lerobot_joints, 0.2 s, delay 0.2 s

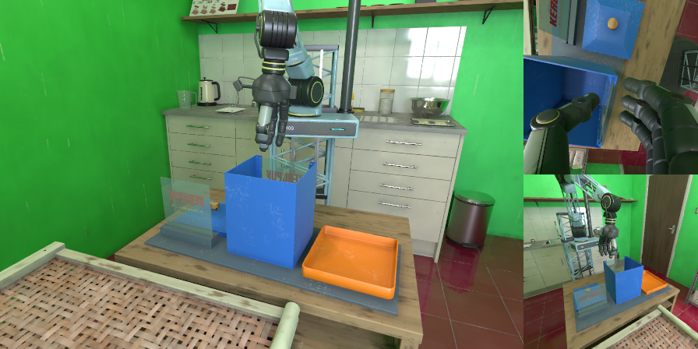R joints 35 29 37 102 -26 61 -159, 680 -105 277, -7 -9 -99, -99 14 6, 33, tips 0 -29 176, 30 27 178, 0 27 178, -30 27 178. Torso joints 502. Camera 1532 -20 470, -94 -11 -33, -12 99 0
{"j1.pos": 35.1, "j2.pos": 29.5, "j3.pos": 37.0, "j4.pos": 102.0, "j5.pos": -26.0, "j6.pos": 60.7, "j7.pos": -159.3, "grip.pos": 22, "thumb_x.pos": 0.0, "thumb_y.pos": -29.4, "thumb_z.pos": 175.8, "index_x.pos": 30.3, "index_y.pos": 26.8, "index_z.pos": 178.0, "middle_x.pos": 0.0, "middle_y.pos": 27.1, "middle_z.pos": 178.2, "ring_x.pos": -30.3, "ring_y.pos": 26.8, "ring_z.pos": 178.0, "t1.pos": 501.8}

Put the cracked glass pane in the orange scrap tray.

{"j1.pos": 32.6, "j2.pos": 32.8, "j3.pos": 37.5, "j4.pos": 98.4, "j5.pos": -19.2, "j6.pos": 63.0, "j7.pos": -151.5, "grip.pos": 22, "thumb_x.pos": 0.0, "thumb_y.pos": -29.1, "thumb_z.pos": 175.5, "index_x.pos": 30.3, "index_y.pos": 26.7, "index_z.pos": 178.2, "middle_x.pos": 0.0, "middle_y.pos": 27.5, "middle_z.pos": 178.3, "ring_x.pos": -30.3, "ring_y.pos": 26.7, "ring_z.pos": 178.2, "t1.pos": 501.9}
